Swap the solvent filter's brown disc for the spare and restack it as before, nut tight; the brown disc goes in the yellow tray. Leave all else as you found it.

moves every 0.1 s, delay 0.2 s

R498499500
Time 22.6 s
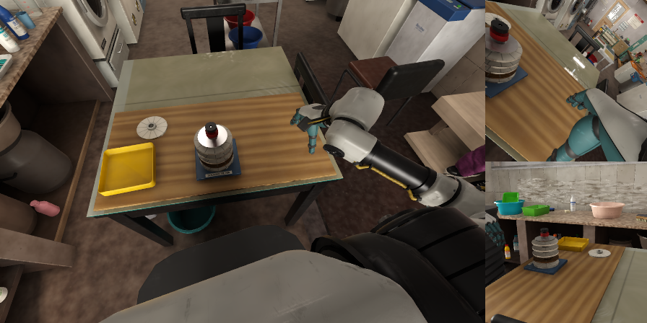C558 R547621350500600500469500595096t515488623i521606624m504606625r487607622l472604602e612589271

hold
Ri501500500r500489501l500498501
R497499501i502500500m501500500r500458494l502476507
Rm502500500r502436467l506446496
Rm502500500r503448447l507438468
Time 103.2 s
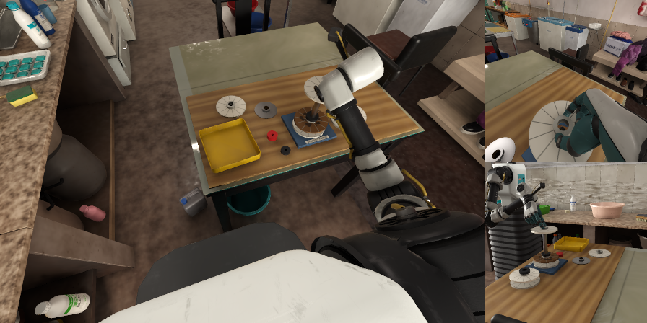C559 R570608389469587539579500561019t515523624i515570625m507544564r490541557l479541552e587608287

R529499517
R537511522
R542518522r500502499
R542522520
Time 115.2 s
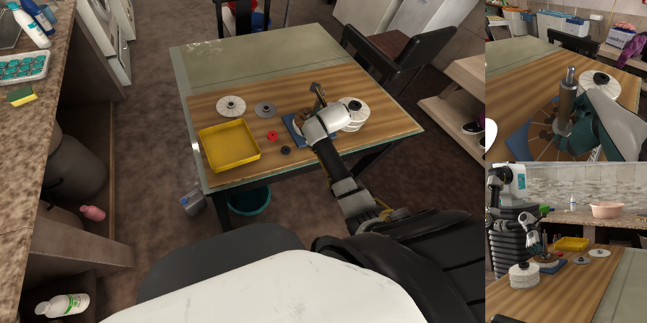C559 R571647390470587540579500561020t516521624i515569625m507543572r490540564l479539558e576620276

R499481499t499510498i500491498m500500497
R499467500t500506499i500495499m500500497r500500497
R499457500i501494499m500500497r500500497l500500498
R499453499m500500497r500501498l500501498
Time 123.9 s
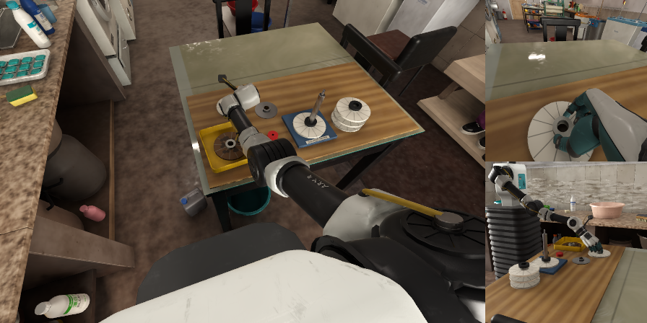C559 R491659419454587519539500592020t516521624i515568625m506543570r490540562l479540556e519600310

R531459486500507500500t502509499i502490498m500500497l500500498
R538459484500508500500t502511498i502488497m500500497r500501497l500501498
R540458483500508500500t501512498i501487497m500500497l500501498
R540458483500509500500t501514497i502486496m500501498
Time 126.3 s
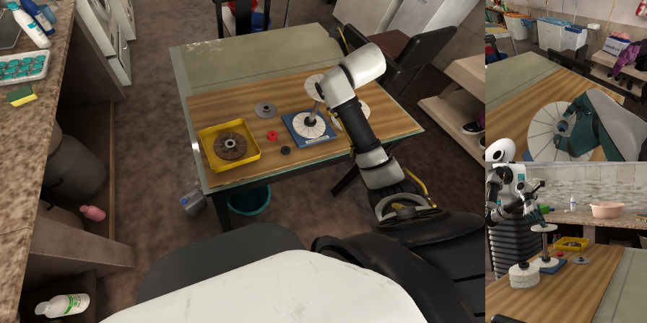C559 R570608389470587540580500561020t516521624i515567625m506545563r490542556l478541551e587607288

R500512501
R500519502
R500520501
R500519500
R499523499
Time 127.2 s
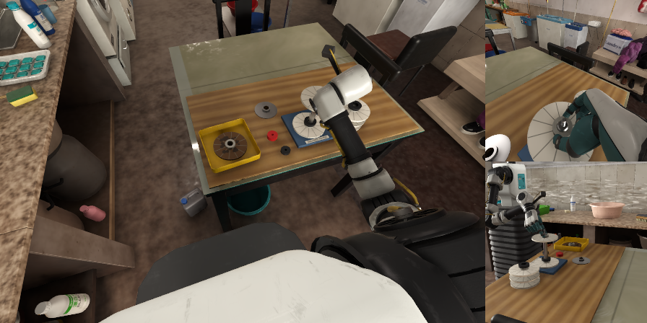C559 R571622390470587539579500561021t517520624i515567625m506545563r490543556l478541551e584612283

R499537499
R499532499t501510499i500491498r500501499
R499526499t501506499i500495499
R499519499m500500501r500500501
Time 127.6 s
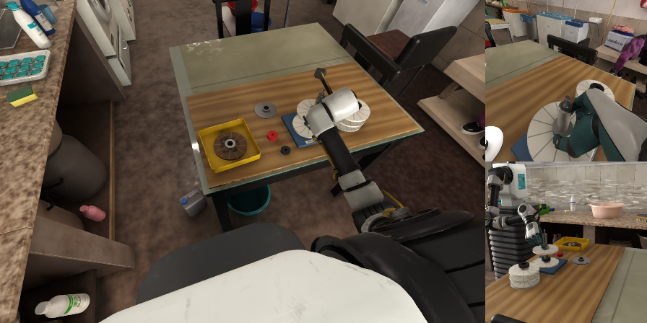C559 R571638390470587539579500561021t517520624i515567625m506545563r490543556l478541551e579617278

R499512499t501507499i501494499m500500502l500500501
Rt500509499i501492498m500500501
Rt500510498i501490497
Rt500512498i501489497m500500499r500500499l500500499
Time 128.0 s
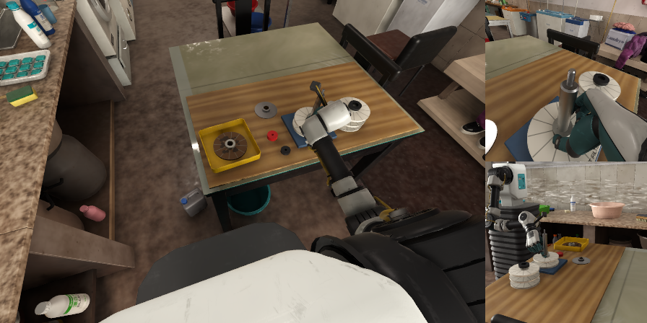C559 R571647390470587539579500561021t517520624i515568626m506545563r490543556l478541551e576619276

Rt501513498i502488497
Rt501511498i502490498
R500499500500499500500t500504499i500496499l500500501
R500499500500498500500t500499500i500501500m500500501r500500501
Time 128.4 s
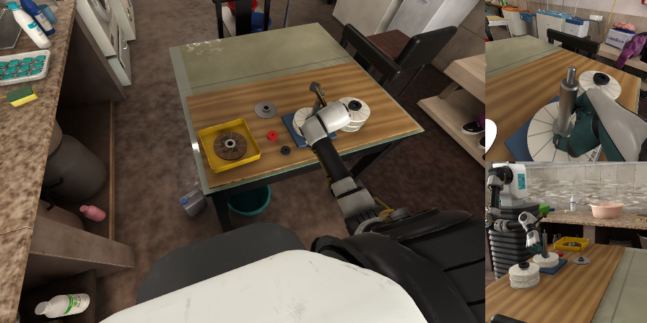C559 R571647390470587540580500561021t517520624i515567625m506545563r490543556l478541551e576620276

R500498499500498500500t500497500i500503500
R500495498t500495500i500505500
R504489494t499485500i500519500m500499504r500499504l500500501
R509483488t499480500i500525500m500499507r500498504l501497503
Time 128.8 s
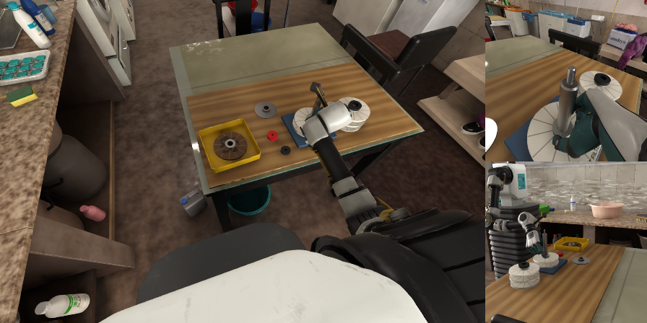C559 R571647390469587539578500562023t517518624i515569625m506545564r490543557l477541552e577619276

R521480481t498486500i500519500m500499507r500500504l501499503
R532481479m500500506r500501503
R541483493r500501503l501500502
R545485513m500500502r500500502l500500502
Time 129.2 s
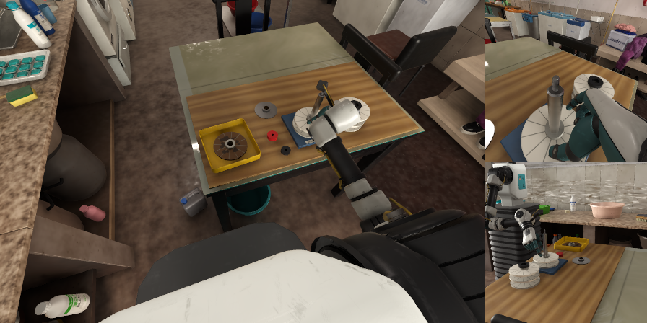C559 R575642386469587539578500562052t516501625i515592626m506543570r490541561l478539555e587615272

R549486527500501500500m500500501
R549487531m500500501r500499501l500500502
R548487531500501500500
R546489528r500499501
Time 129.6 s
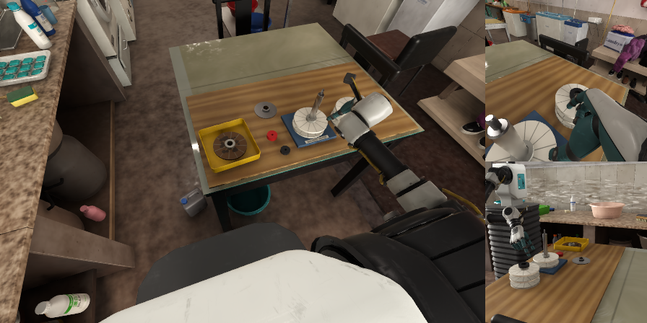C559 R590637387469587539578500562054t515500624i515593625m506543573r490542564l478540557e602600274

R535499520r500499501l501500501
R521510512
R508511505r500499501
R501504501501501499500r500500501l500499501
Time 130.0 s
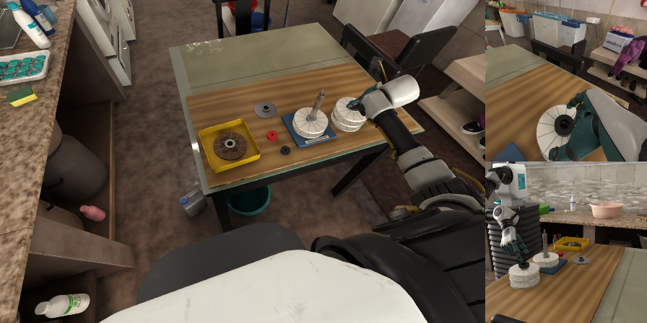C559 R611634400469587539579501562054t515500624i515594625m506543574r490541565l478540558e602596283

hold
hold
R499498499500500500500
hold
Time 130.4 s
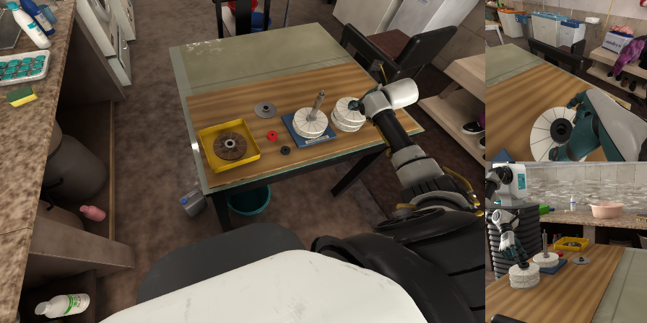C559 R614637401470587540579500561054t515500624i515593625m506543574r490540566l479539560e599598285

hold
R499507499t500510500i500490500
R498515500t500511500i500489500
R498516500t500511500i500489500
R498509499t500510500i500489500
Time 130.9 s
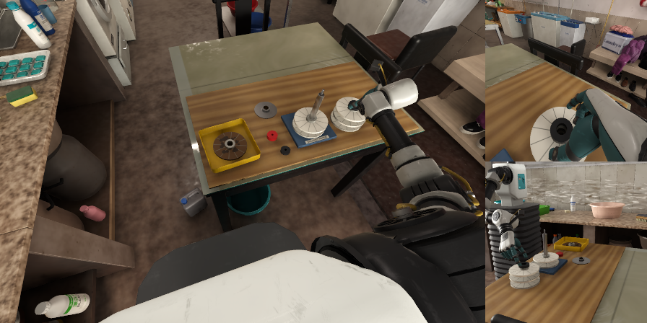C559 R614637401469587540579500561054t515500624i515593625m506543574r490540566l479539560e598598285

R499503498t500510500i500488500
Rt500509500i500489500
Rt500508500i500494500
Rt501500499i501496499
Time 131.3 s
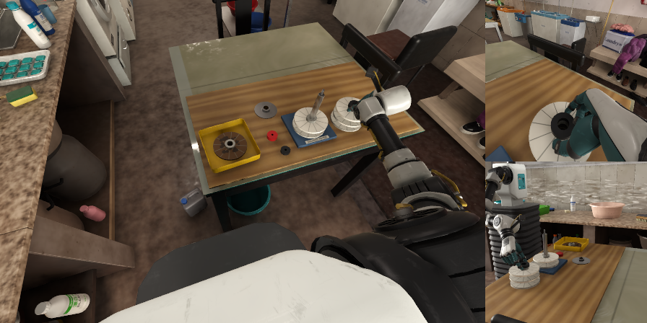C559 R613643401469587540579500561029t515515625i515576626m506543574r490540566l479539560e596601286

Rt501505499i502491498m500500498r500500498l500501498
Rt501511498i502485497m500500497r500500497l501500497
Rt500513498i501487497m500500497l501501497
R499496499t501516497i501486497m500500497r500500497l501501497
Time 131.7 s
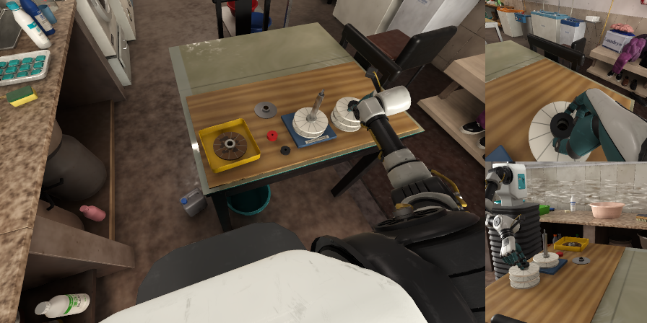C559 R613643401469587540579500561026t515516624i516572625m506543573r490540565l478539559e596601286

R498485499m500500497r500500497
R496471498m500500497l500500498
R488460496m500500497r500500497l500500498
R479455493
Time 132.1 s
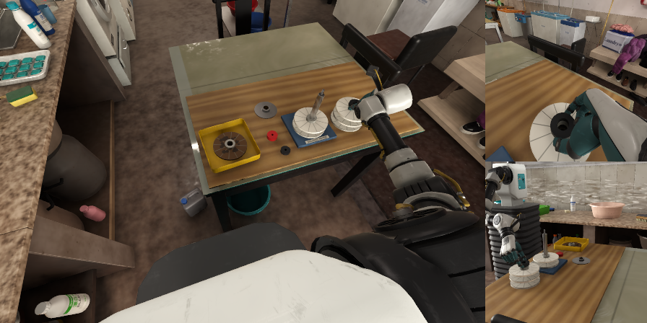C559 R613640401469587540579500561025t515517624i515571625m507543569r490540561l479540555e596600285

R470456491i502485497m500500497r500501497l500501498
R465460490
R460465489m500500497r500501498l500501498
R456468488
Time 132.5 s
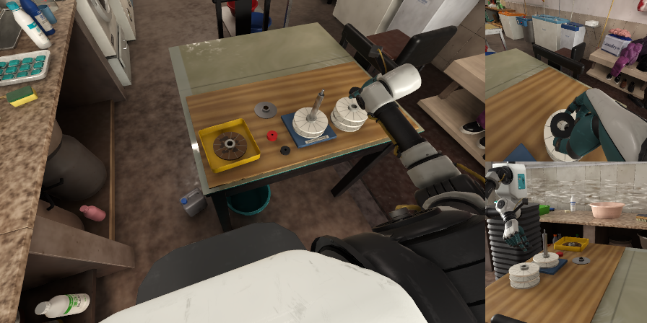C559 R604624399470587540579499561025t515517624i515571625m507544566r490541558l479541553e603594283

R453472487
R453476487m500501499r499501499l500501499
R452480487
R455486489
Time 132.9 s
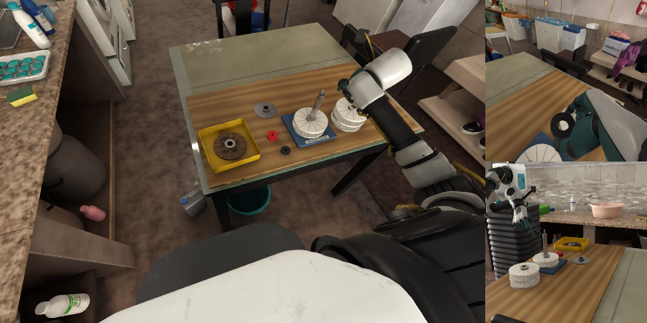C559 R587612394470587540579499561025t515518624i515571625m507544564r490541557l478541552e603594283

R466498492
R478508495
R491509497
hold
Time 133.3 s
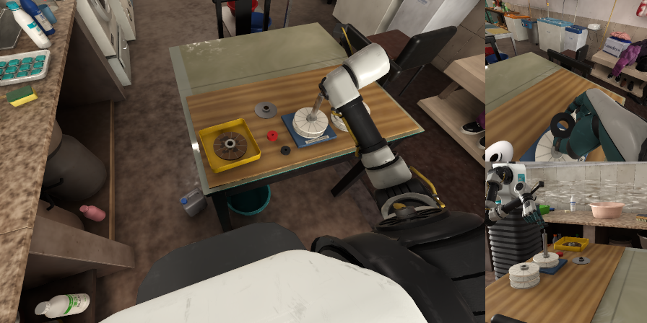C559 R572609390470587540579500561025t515518624i515571625m507544563r490542556l478542551e590606287

hold
hold
hold
hold
hold
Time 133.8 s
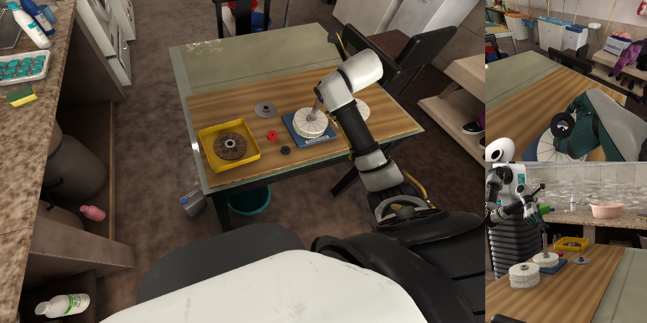C559 R571611390469587540579500561025t515518624i515571625m507544563r490542556l478542551e587608287

R498498499
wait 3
R500508499
R500518500
R500522500
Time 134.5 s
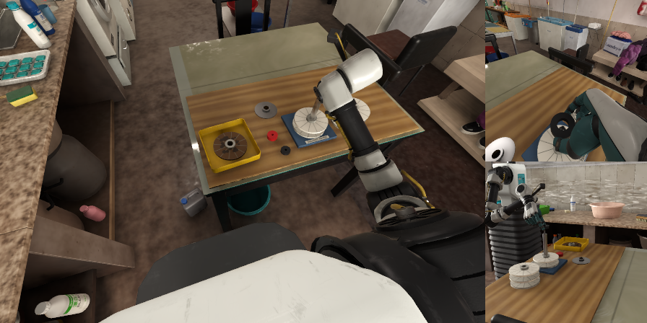C559 R570611390469587540579500561025t515518624i515571625m507544563r490542556l478542551e586608287

R499519499
R499523499
R499530499
R499537499
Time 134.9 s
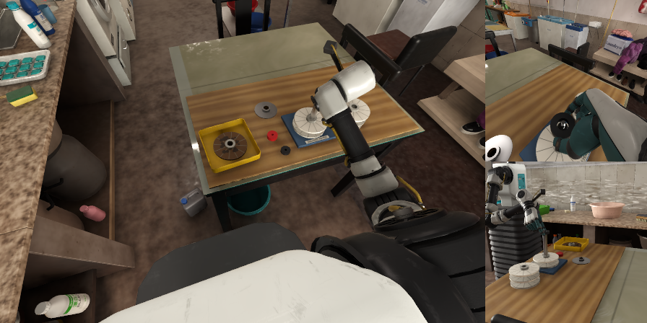C559 R571619390469587540579500561025t515518624i515571625m507544563r490542556l478542551e585611284

R499539499
R499538499
R499535499
R499527499
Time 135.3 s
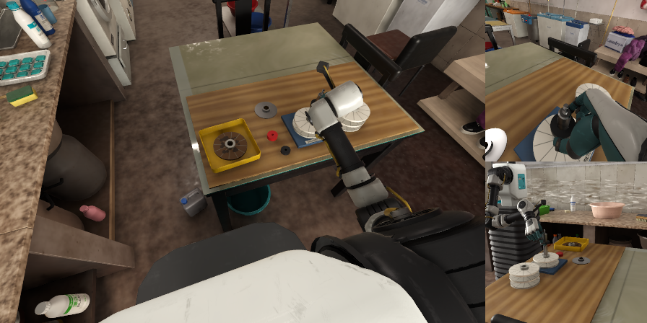C559 R571633390469587539579500561025t515518624i515571625m507544563r490542556l478542551e581616279

R499519499
R499508499
hold
hold
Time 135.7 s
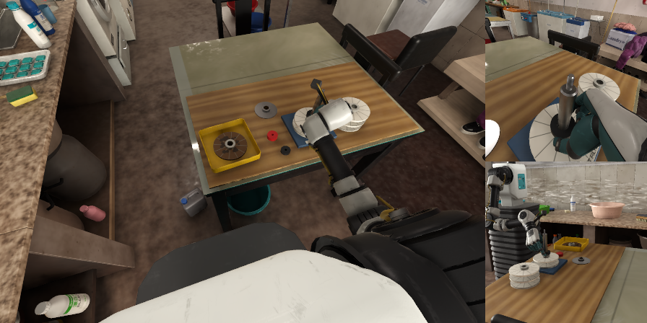C559 R570645390469587539579500561025t515518624i515571625m507544563r490542556l478542551e577619276

R499498499500501500500t501511499i501488498r500501499
R499498499500502500500t500504500i500496500r500501500
R499497500500502500500t500499500i500501500r500499500
R500495499t500497500i500503500r500499500
R504488493t500495500i500505500
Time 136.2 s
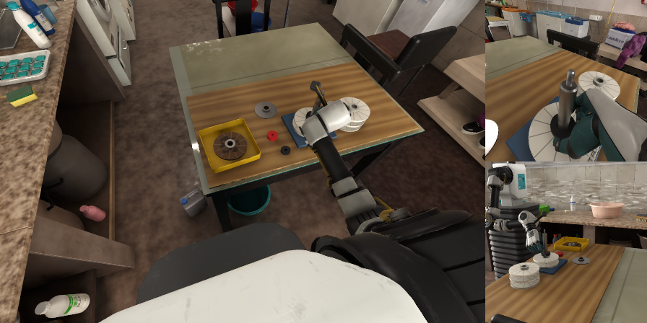C559 R570646390470587540580500560026t515517624i515572626m507544563r490543556l478542551e576619276

R511482486t500483499i501519499m500499505r500499504l500498503
R523480480t500485500i501519500m500500506l501497505
R534482480t500490500i500514499m500501507r500499507l500499503
R542486495i500504500m500500506l501498503
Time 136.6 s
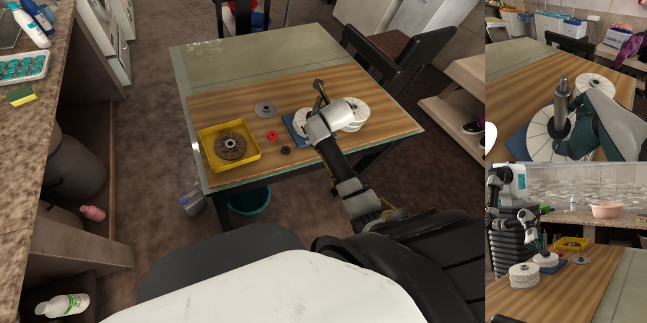C559 R573643387470587540581500559036t515510624i515579626m507544564r490541557l478542551e581618274

R546489515500499500500m500499505r500500504l501499503
R548490528r500500502
R548490532500499500500r500500502
R548490531m500500501l500500502
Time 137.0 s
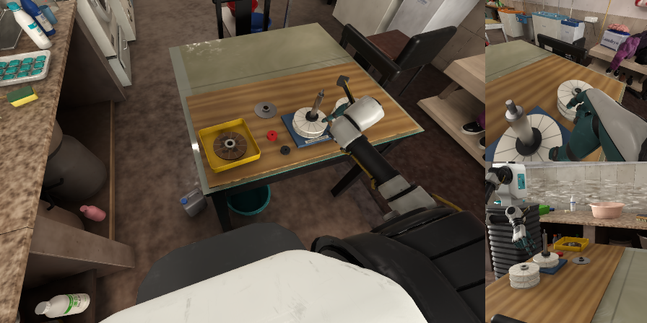C559 R588637386470586540580500560053t515500624i515593626m507544572r490540564l479539556e600603272

R545493528r500500501
R533502520
R519512511500500499500
R507512504
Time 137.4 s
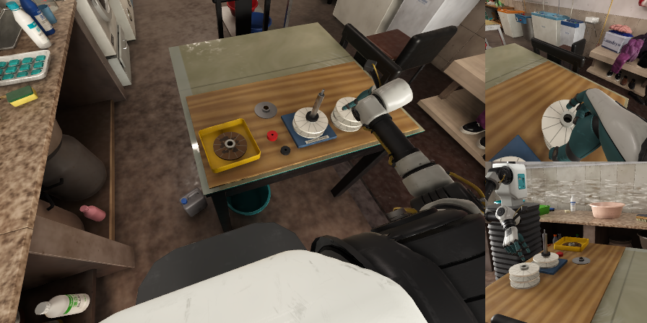C559 R608634398469586540579501561053t515500624i515593626m507543574r490540566l479539559e602597282

hold
hold
R499498499
hold
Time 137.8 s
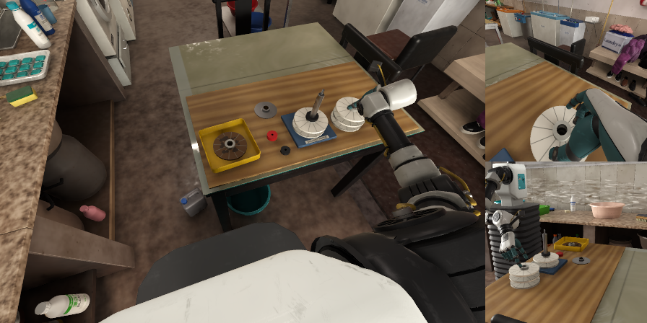C559 R613638401469587539579500561053t515500624i515593626m506543574r490540566l479539559e598598285

R499503499t500512500i500489500
R499512499
R499517500t500511500i500490500
R500513500t500510500i500489500
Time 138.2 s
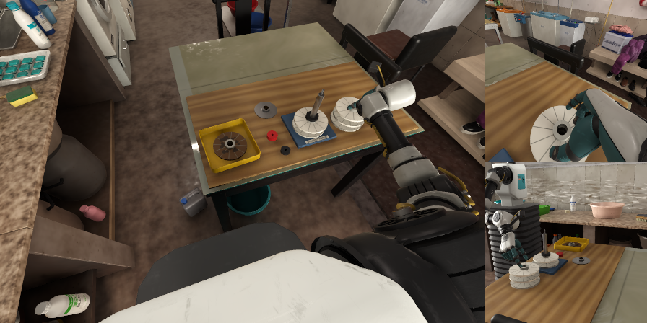C559 R613639401470587540579500561044t515506625i515587626m506543574r490540566l479539559e598599286

R500506499t500510500i500489500
Rt500509500i500488500
Rt500509500i500493500
Rt499500499i500496499
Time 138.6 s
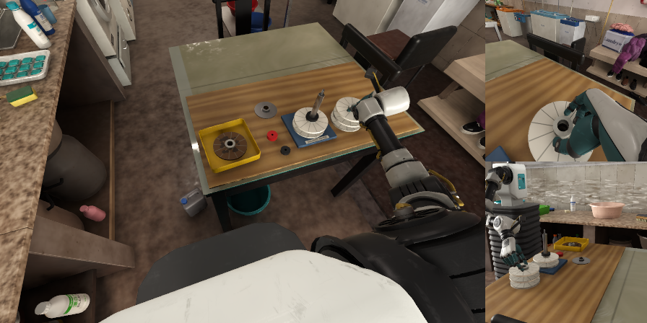C559 R613644402470587540579500561026t516518625i515574626m507543574r490540566l479539559e595601286

Rt500505499i501491498m500500499r500500499l500501499
Rt500510497i501486496m500500497r500500497l501500497
Rt500514497i501486496
Rt500515497i501486496m500500497r500500497l501501497
R498491499i502487497m500500497r500500497l501501497
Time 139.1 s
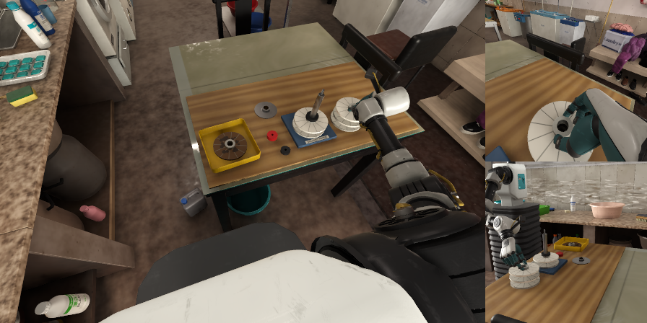C559 R614644402470587540579500561020t516521624i515568625m507543572r490540564l479539557e595601286

R497476499t500513498i502488498m500500497
R493459498t501511498i502490498m500500497r500500497l500500498
R487448496t501509499i501490498m500500497r500501497l500500498
R480445493500499500500t501511498i501489497m500500497
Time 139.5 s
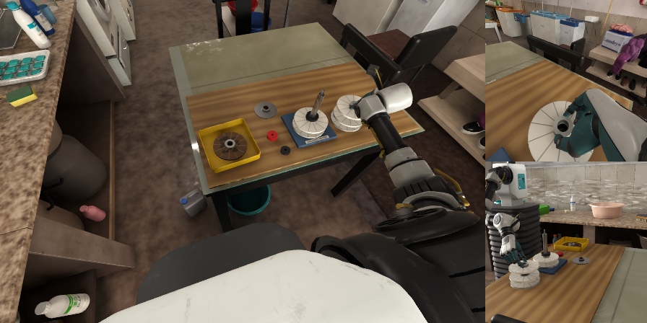C559 R613639401470587540580500561020t515521624i515568625m507543569r490540561l480540554e596600286

R474446492t501512498i502487497m500500497r500501498l500501498
R468451490t501514497i502486496m500500497r500501498
R461456489m500501498
R455463487m500501498r499501499l500501499
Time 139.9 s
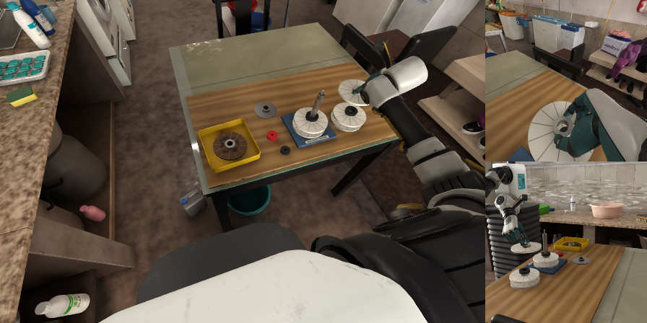C559 R605619399470587540579500561020t515521624i515568625m507544565r490541558l479540552e605591284

R451469486m500501499r499501499
R448479486
R445486486
R452497488
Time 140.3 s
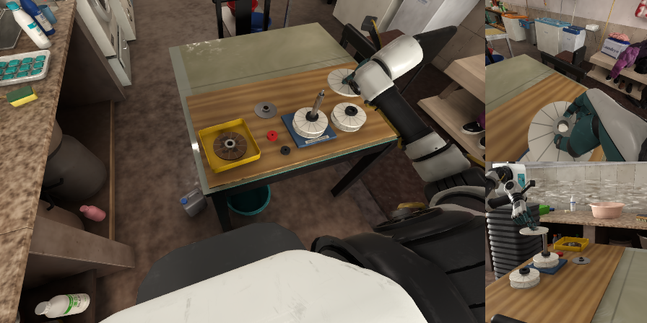C559 R590606395470587540579500561020t515521624i515568625m507545563r490542557l478541551e606589285

R466509491
R481513495
R493508497
hold
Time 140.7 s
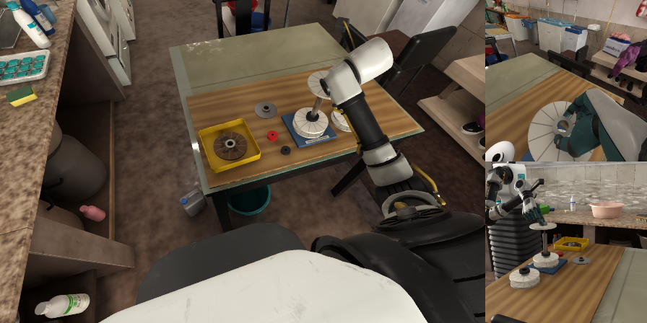C559 R571606389470587540579500561020t515521624i515568625m507545563r490542556l478542551e590605288

hold
hold
R498508500
R498518502
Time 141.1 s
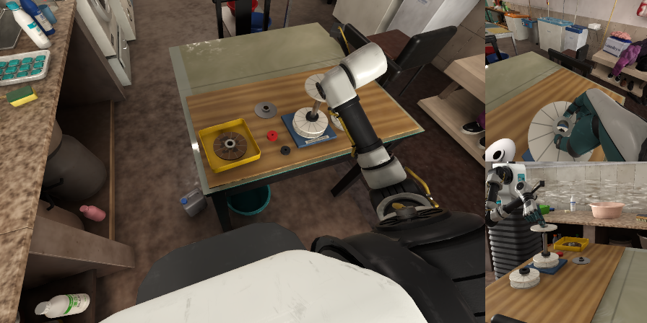C559 R571608389469587540579500561020t515521624i515568625m507545563r490542556l478542551e587607288

R499522501
R499519500
R499521499
R499527499
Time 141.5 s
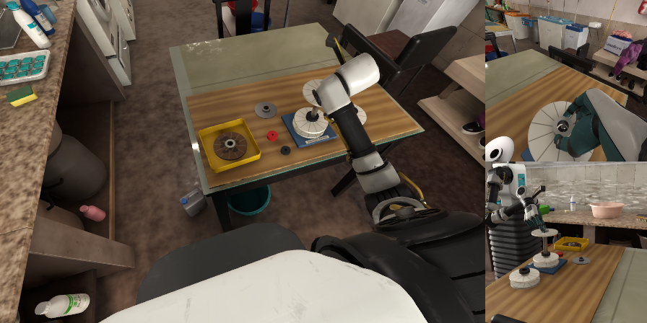C559 R570615390469587539579500561020t515521624i515568625m507545563r490542556l478542551e586609286

R499533499
R499536499
R499534499
R499531499
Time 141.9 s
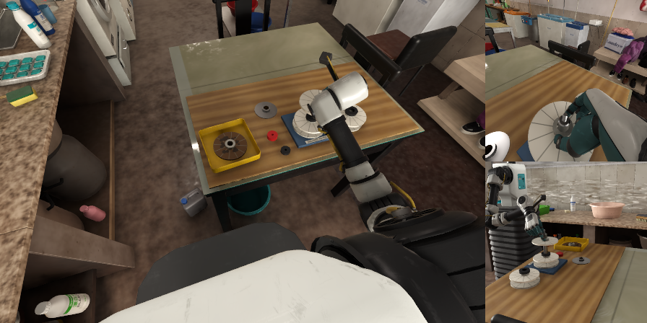C559 R570627390469587539579500561020t515521624i515568625m507545563r490542556l478542551e583613282

R499522499
R499516499
R499507499
hold
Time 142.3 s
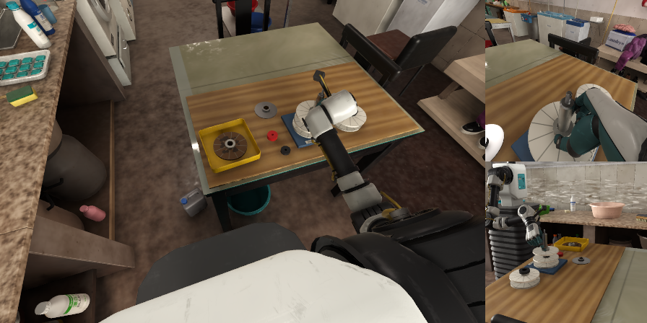C559 R570639390469587539579500561020t515521624i515568625m507545563r490542556l478542551e579617278

hold
R499499499500501500500t501507499i501493499
R499499499500502500500t500499500i500499500
R499497500500502500500t500498500i500502500
R500495499t500496500i500504500
